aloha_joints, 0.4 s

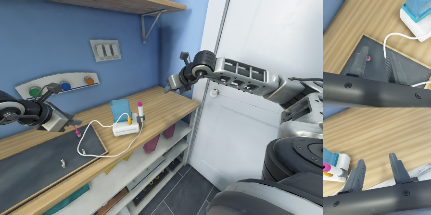R joints 73 86 -56 127 -117 70 49, 467 -365 214, 75 -8 -65, -10 -99 0, 44. L joints 82 30 -75 92 -116 61 -6, 588 33 143, 56 -40 -73, -81 -43 -39, 33. Torso joints 375. Camera 112 -52 418, 68 -49 -55, -59 -81 0
[1.425, 0.521, -1.317, 1.609, -2.031, 1.072, -0.107, 0.30, 1.271, 1.503, -0.984, 2.212, -2.044, 1.223, 0.860, 0.40, 0.375]

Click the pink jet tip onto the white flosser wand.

[1.288, 0.592, -1.230, 1.538, -2.020, 0.966, 0.178, 0.30, 1.270, 1.504, -0.984, 2.212, -2.044, 1.222, 0.860, 0.40, 0.375]
